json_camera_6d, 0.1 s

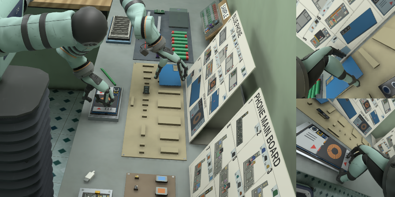R -159 20 1549, -17 83 54, 95 28 -14, 26, tips 13 13 91, 13 66 91, 5 37 63. L 77 -75 1719, -5 85 52, -100 -4 -3, 81, tips 12 10 103, 17 -84 106, 4 -89 105. Base. Camera 853, 5 -86 -52
{"right": {"position": [-0.159, 0.020, 1.549], "rotation": [0.270, -0.485, 0.832, 0.948, 0.283, -0.143], "gripper": 0.026, "thumb": [0.013, 0.013, 0.091], "index": [0.013, 0.066, 0.091], "middle": [0.005, 0.037, 0.063]}, "left": {"position": [0.077, -0.075, 1.719], "rotation": [0.004, 0.518, -0.855, -0.999, -0.038, -0.028], "gripper": 0.081, "thumb": [0.012, 0.010, 0.103], "index": [0.017, -0.084, 0.106], "middle": [0.004, -0.089, 0.105]}, "base": [0.000, 0.000, 0.000]}

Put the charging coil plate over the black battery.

{"right": {"position": [-0.163, 0.024, 1.550], "rotation": [0.269, -0.486, 0.832, 0.945, 0.299, -0.131], "gripper": 0.025, "thumb": [0.013, 0.013, 0.090], "index": [0.013, 0.066, 0.092], "middle": [0.006, 0.037, 0.062]}, "left": {"position": [0.077, -0.075, 1.718], "rotation": [0.004, 0.519, -0.855, -0.999, -0.038, -0.028], "gripper": 0.080, "thumb": [0.013, 0.010, 0.103], "index": [0.018, -0.088, 0.104], "middle": [0.004, -0.089, 0.105]}, "base": [0.000, 0.000, 0.000]}
